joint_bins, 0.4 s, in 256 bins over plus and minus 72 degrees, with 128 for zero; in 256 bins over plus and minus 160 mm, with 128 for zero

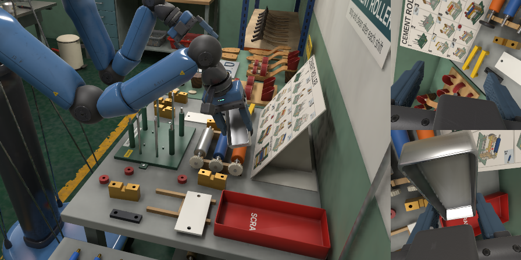R joints -11 39 86 6 -100 -79, 695 -79 1034, 38 17 -91, 92 -1 39, 57. L joints 5 12 143 4 -103 -82, 534 240 1131, 78 0 -62, -61 -18 -77, 94. Torso joints 684. Base. Camera 745 -787 1467, -18 82 -54, 97 24 3

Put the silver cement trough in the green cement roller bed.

126 119 146 136 117 190 119 128 128 128 128 128 128 255 128 128 128 128
